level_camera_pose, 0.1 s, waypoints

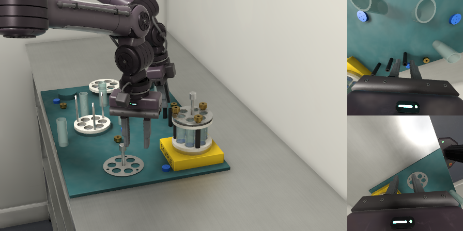R -85 616 1115, 0 100 0, -99 0 15, 36. L -24 683 1482, 18 98 -4, 20 0 98, 25. Base. Camera 748, 0 44 90, 100 0 0
R479654529500600500401500515036 L494671621518598496520500598025 B500500500

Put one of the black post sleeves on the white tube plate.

L494671620517598497520500598007
